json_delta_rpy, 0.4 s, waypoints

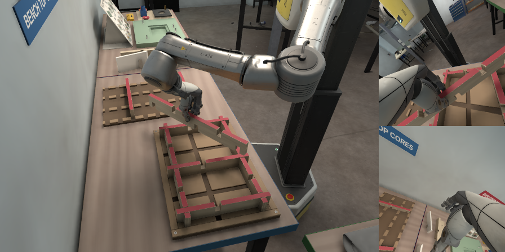R 597 -109 1356, 0 0 -100, 100 0 0, 104, tips 9 -10 133, 25 112 135, 7 113 135, -11 113 131. L 470 436 995, 0 0 -100, 62 78 0, 10, tips 16 -37 134, 25 -63 136, 6 -63 135, -11 -62 131. Base. Camera 428 1145 1526, 5 -78 -63, -100 -6 -1

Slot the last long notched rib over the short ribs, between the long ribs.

{"right": {"position": {"x": -0.5, "y": 0.2, "z": 0.2}, "rotation": {"roll": 0.1, "pitch": 0.0, "yaw": 0.0}}, "left": {"position": {"x": -29.5, "y": 73.3, "z": -5.0}, "rotation": {"roll": 0.8, "pitch": 0.8, "yaw": -31.8}, "grip": 0.00, "thumb": {"thumb_x": 1.5, "thumb_y": -23.0, "thumb_z": -7.9}, "index": {"index_x": -2.5, "index_y": 14.1, "index_z": -5.7}, "middle": {"middle_x": 0.4, "middle_y": 5.1, "middle_z": -2.1}, "ring": {"ring_x": 0.1, "ring_y": 3.7, "ring_z": -0.8}}, "base": {"forward": 0.1, "left": 0.2, "turn_left": 0.0}}
